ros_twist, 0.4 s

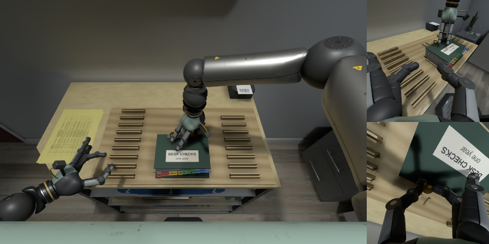R 496 -34 109, 0 0 -100, -57 82 0, 19, tips 0 -19 144, 23 86 142, 0 17 146, -23 84 143. L 348 263 172, 66 -69 -30, -72 -69 0, 38, tips 0 29 144, 23 -101 130, 0 -27 147, -23 -102 129. Base. Head 0 55. Camera 127 3 724, 57 0 -82, 0 -100 0

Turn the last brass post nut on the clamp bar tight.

right_twist: {linear: {x: -0.002, y: 0.000, z: 0.001}, angular: {x: 0.00, y: 0.01, z: 1.43}}
right_gripper: {position: 0.023}
right_thumb: {thumb_x: 0.000, thumb_y: -0.027, thumb_z: 0.008}
right_index: {index_x: 0.000, index_y: -0.004, index_z: 0.001}
right_middle: {middle_x: 0.000, middle_y: 0.034, middle_z: 0.013}
right_ring: {ring_x: 0.000, ring_y: -0.003, ring_z: 0.003}
left_twist: {linear: {x: 0.000, y: 0.000, z: 0.000}, angular: {x: 0.00, y: 0.00, z: 0.00}}
left_gripper: {position: 0.038}
left_thumb: {thumb_x: 0.000, thumb_y: 0.000, thumb_z: 0.000}
left_index: {index_x: 0.000, index_y: 0.000, index_z: 0.000}
left_middle: {middle_x: 0.000, middle_y: 0.000, middle_z: 0.000}
left_ring: {ring_x: 0.000, ring_y: 0.000, ring_z: 0.000}
cmd_vel: {linear: {x: 0.000, y: 0.000}, angular: {z: 0.000}}
head: {pan: 0.00, tilt: 0.00}
